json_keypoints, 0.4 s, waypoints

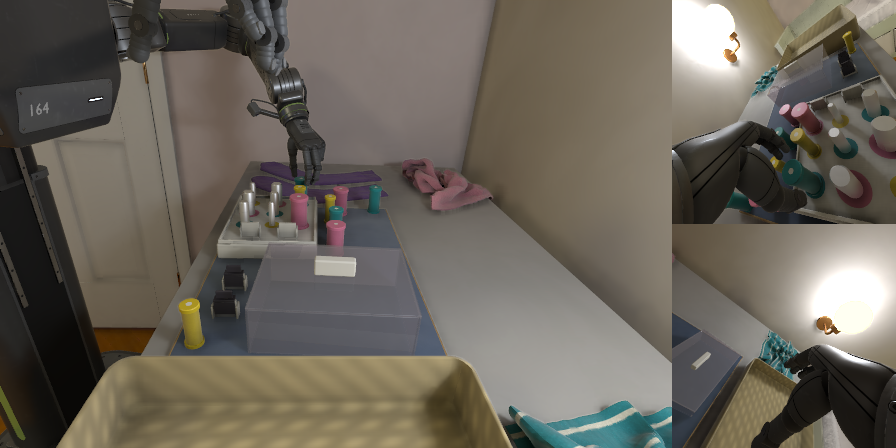R 502 -297 1134, 0 0 -100, 100 0 0, 81, tips 13 -10 103, 18 89 104, 3 90 105, -11 90 102, -24 88 86. L 470 179 886, 1 -4 -100, -71 71 -4, 48, tips 12 -9 104, 20 -70 105, 6 -69 106, -8 -34 52, -18 -33 47. Base. Camera 630 -569 1143, -10 90 -43, 99 13 5
{"right": {"points": [502.6, -297.4, 1254.2, 452.0, -297.4, 1134.3, 552.6, -297.4, 1134.1], "thumb": [12.5, -10.3, 103.3], "index": [17.7, 89.0, 104.3], "middle": [3.3, 89.6, 105.3], "ring": [-10.5, 89.9, 102.2], "little": [-23.7, 87.8, 85.8]}, "left": {"points": [469.2, 184.4, 1006.2, 445.9, 203.1, 885.1, 494.0, 155.1, 887.6], "thumb": [12.3, -8.6, 104.5], "index": [19.9, -69.7, 105.4], "middle": [5.6, -68.9, 105.6], "ring": [-8.4, -33.8, 52.1], "little": [-18.0, -33.4, 47.4]}, "base": [0.0, 0.0, 0.000]}

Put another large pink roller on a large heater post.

{"right": {"points": [502.7, -297.5, 1254.2, 452.1, -297.4, 1134.3, 552.7, -297.4, 1134.0]}, "left": {"points": [530.7, 213.7, 1011.3, 511.6, 237.3, 890.2, 553.6, 182.7, 892.6], "thumb": [12.1, -8.6, 103.9], "index": [19.9, -70.5, 105.3], "middle": [5.5, -69.7, 105.5], "ring": [-8.3, -33.7, 55.0], "little": [-17.9, -33.1, 50.1]}}
